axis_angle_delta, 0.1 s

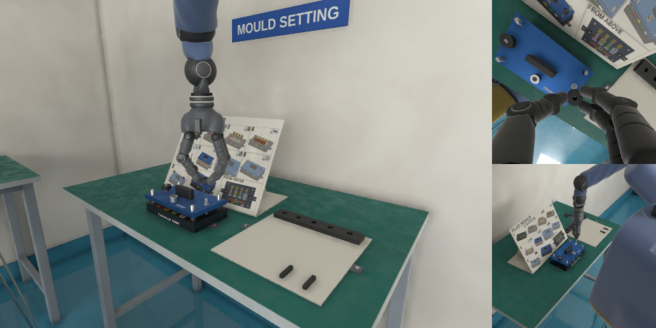R 661 -190 916, 0 0 -100, 78 -63 0, 18, tips 0 -22 176, 15 19 178, -15 18 178. Base. Camera 378 -854 1136, 51 82 -26, 85 -53 -1

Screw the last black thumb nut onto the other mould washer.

position: 0.1 0.0 0.0; rotation: 0.72 0.64 0.28 0.8; gripper: 0.3; thumb: 0.0 0.7 -0.2; index: 0.0 -0.6 -0.2; middle: 0.0 -0.6 -0.2
base: 0.0 0.0 0.0
